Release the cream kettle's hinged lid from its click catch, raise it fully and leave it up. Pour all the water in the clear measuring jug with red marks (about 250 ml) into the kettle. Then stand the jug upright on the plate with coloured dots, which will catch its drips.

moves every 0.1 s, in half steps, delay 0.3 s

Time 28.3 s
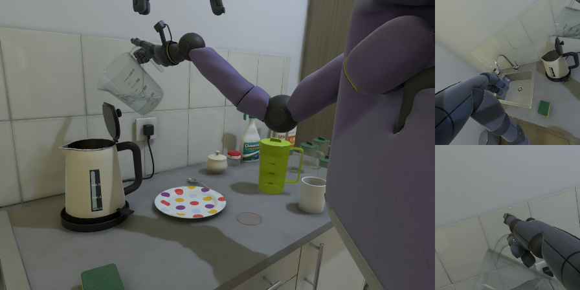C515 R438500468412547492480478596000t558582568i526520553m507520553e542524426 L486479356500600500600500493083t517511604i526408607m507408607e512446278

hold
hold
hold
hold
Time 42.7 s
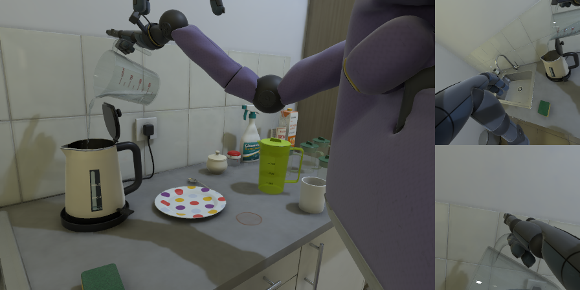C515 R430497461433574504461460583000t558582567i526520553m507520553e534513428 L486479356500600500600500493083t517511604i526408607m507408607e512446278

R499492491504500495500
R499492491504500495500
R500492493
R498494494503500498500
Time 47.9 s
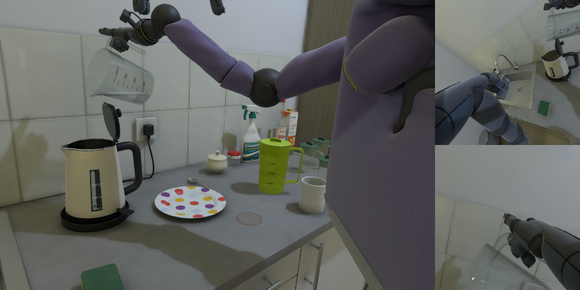C515 R428496459438578509458457580000t558582567i526520553m507520553e531509427 L486479356500600500600500493083t517511604i526408607m507408607e512446278

hold
hold
hold
hold
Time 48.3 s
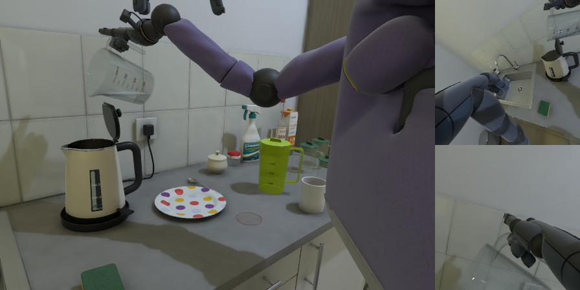C515 R428496459438578509458457580000t558582567i526520553m507520553e531509427 L486479356500600500600500493083t517511604i526408607m507408607e512446278

hold
hold
hold
hold
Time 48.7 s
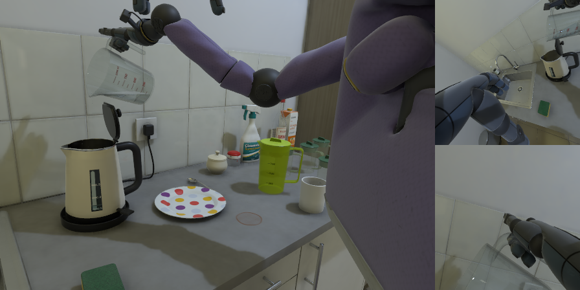C515 R428496459438578509458457580000t558582567i526520553m507520553e531509427 L486479356500600500600500493083t517511604i526408607m507408607e512446278

hold
hold
hold
hold
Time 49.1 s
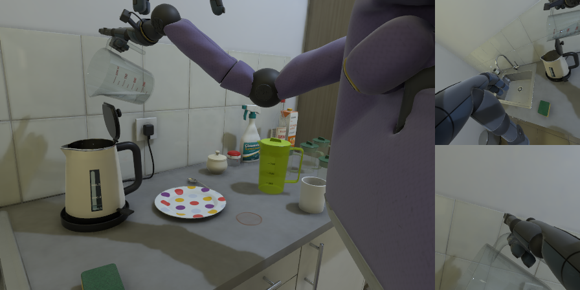C515 R428496459438578509458457580000t558582567i526520553m507520553e531509427 L486479356500600500600500493083t517511604i526408607m507408607e512446278

hold
hold
hold
hold
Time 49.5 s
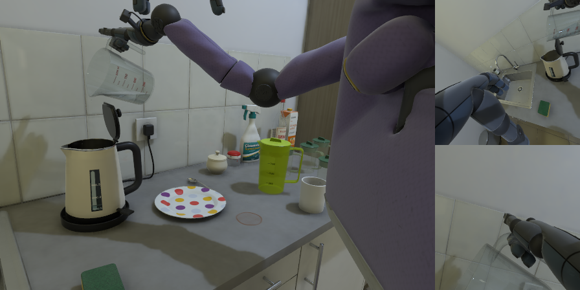C515 R428496459438578509458457580000t558582567i526520553m507520553e531509427 L486479356500600500600500493083t517511604i526408607m507408607e512446278

hold
hold
hold
hold
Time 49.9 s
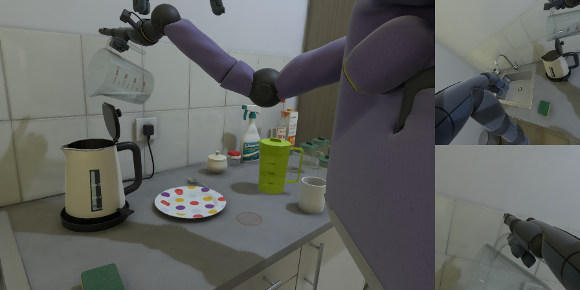C515 R428496459438578509458457580000t558582567i526520553m507520553e531509427 L486479356500600500600500493083t517511604i526408607m507408607e512446278

hold
hold
hold
hold
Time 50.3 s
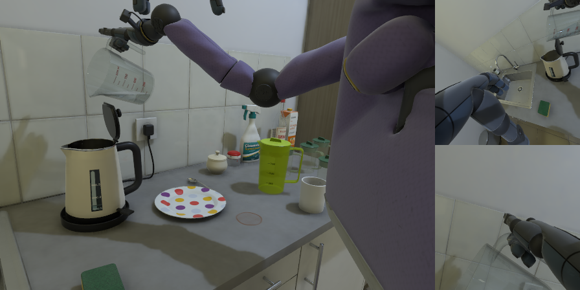C515 R428496459438578509458457580000t558582567i526520553m507520553e531509427 L486479356500600500600500493083t517511604i526408607m507408607e512446278

hold
hold
hold
hold
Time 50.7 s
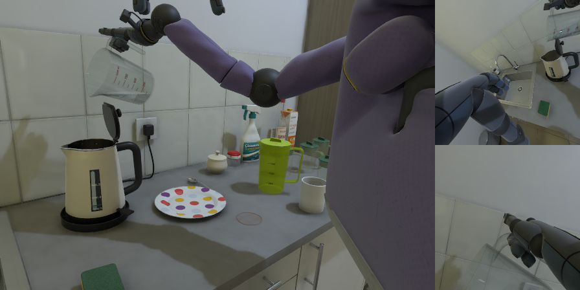C515 R428496459438578509458457580000t558582567i526520553m507520553e531509427 L486479356500600500600500493083t517511604i526408607m507408607e512446278

hold
hold
R505494497502500499500
R505494497503500498500
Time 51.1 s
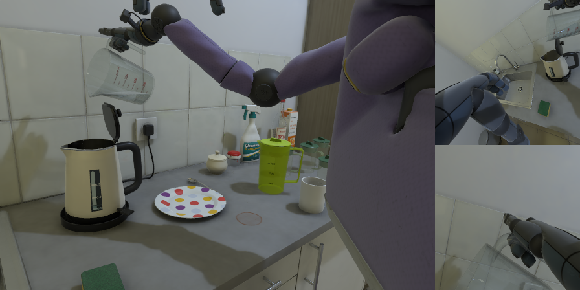C515 R428496459438578509458457580000t558582567i526520553m507520553e531509427 L486479356500600500600500493083t517511604i526408607m507408607e512446278

R506494498504500495500
R507494500504502495500
R508494502
R509496504503500498500
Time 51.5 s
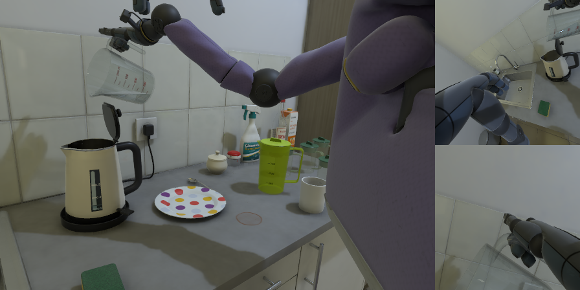C515 R428496459439578510457457579000t558582567i526520553m507520553e531509427 L486479356500600500600500493083t517511604i526408607m507408607e512446278

R511496502504500495500
R511496502504502495500
R511496502504502495500
R508496502504502495500
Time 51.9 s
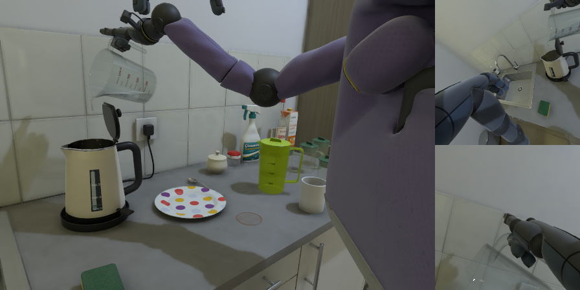C515 R429496460441580512457456579000t558582567i526520553m507520553e532509427 L486479356500600500600500493083t517511604i526408607m507408607e512446278

R507496500
R506494498505500497500
R505494497504500495500
R501494494504500495500
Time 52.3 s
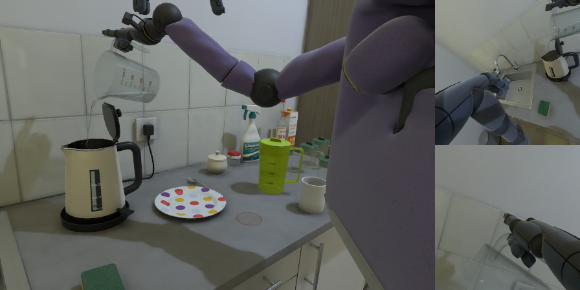C515 R431497461444581515456455578000t558582567i526520553m507520553e532509428 L486479356500600500600500493083t517511604i526408607m507408607e512446278

R500494493504500495500
R500492493
R500492493502500496500
R500494493504500495500
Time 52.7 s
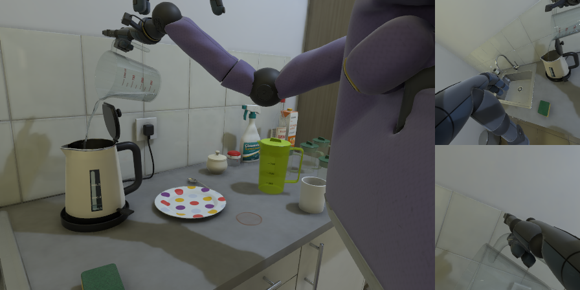C515 R431497461446582518455454577000t558582567i526520553m507520553e532509428 L486479356500600500600500493083t517511604i526408607m507408607e512446278

R498494494504500495500
R497492492504500495500
R499492491504500495500
R499492491504500495500
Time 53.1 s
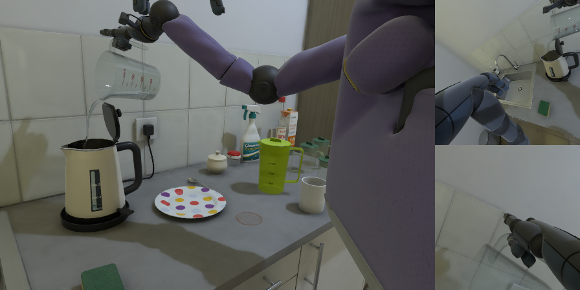C515 R430496460448583520454453576000t558582567i526520553m507520553e531507428 L486479356500600500600500493083t517511604i526408607m507408607e512446278

R497492492504500495500
R496492490504500495500
R496494490504500495500
R498494489505500497500
